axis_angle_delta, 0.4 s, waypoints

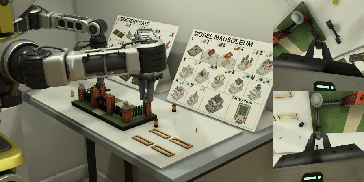R 460 -172 91, 0 0 -100, -19 98 0, 24. L 459 108 89, 0 0 -100, 73 69 0, 24. Base. Camera -445 -1271 618, 58 74 -33, 78 -63 -3

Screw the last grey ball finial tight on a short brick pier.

right position: 0.0 0.0 -0.2; rotation: 0.01 0.00 -1.00 56.0; gripper: 0.0
left position: 0.0 0.0 -0.1; rotation: 0.04 0.12 -0.99 0.4; gripper: 0.0
base: 0.0 0.0 0.0
